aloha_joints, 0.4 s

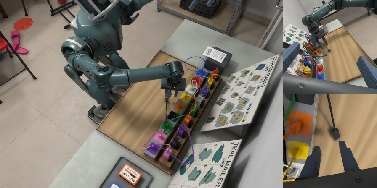R joints 114 22 -107 65 -62 91 106, 557 -130 86, -3 8 -100, -91 -41 0, 35. L joints 110 58 -86 61 -11 96 -105, 477 287 305, -7 -98 -19, -77 18 -61, 110. Torso joints 204. Base. Camera 774 -768 1081, -29 47 -84, 85 53 0
[1.926, 1.019, -1.495, 1.060, -0.188, 1.679, -1.834, 1.00, 1.983, 0.376, -1.868, 1.126, -1.089, 1.591, 1.847, 0.32, 0.204, 0.000, 0.000, 0.000]

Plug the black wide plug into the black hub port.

[1.926, 1.019, -1.495, 1.060, -0.187, 1.679, -1.834, 1.00, 1.949, 0.396, -1.879, 1.171, -1.112, 1.538, 1.859, 0.32, 0.204, 0.000, 0.000, 0.000]
